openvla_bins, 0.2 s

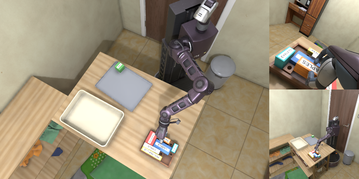R 186 314 1226, 21 57 79, -49 77 -41, 13, tips 15 21 91, 14 56 92, 5 38 53, -8 36 47, -18 35 42. Base. Camera 2148, -7 -38 -92

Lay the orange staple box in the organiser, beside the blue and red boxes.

129 130 132 128 130 127 0 128 128 128 128 128 128 128 128 128 128 128 128 128 128 128 128 128 128
